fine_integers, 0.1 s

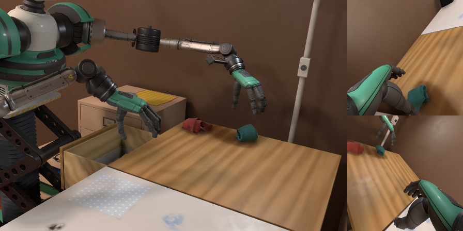R 523 -136 292, 19 8 -98, 91 36 21, 70, tips 15 4 124, 21 89 125, 4 90 125, -12 90 121, -28 92 108. L 756 244 296, 13 -9 -99, -78 60 -16, 96, tips 15 9 124, 22 -103 125, 4 -103 126, -13 -104 122, -28 -102 103. Base. Camera 892 -984 670, -29 90 -33, 94 33 7
52295,-13559,29221,16965,24891,2635,7048,1491,406,12423,2132,8947,12526,351,8961,12513,-1222,8992,12143,-2753,9190,10827,75633,24356,29602,-13496,27456,-2142,9600,1465,918,12390,2155,-10262,12530,359,-10338,12582,-1282,-10376,12201,-2756,-10245,10332,0,0,0

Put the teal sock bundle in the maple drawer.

52324,-13559,29077,16971,24896,2634,7053,1496,400,12422,2127,8967,12525,356,8980,12514,-1200,9022,12139,-2718,9102,10857,75665,24358,29451,-13513,27428,-2129,9550,1468,931,12448,2145,-10218,12549,364,-10359,12579,-1276,-10395,12197,-2762,-10181,10373,-7,-11,0
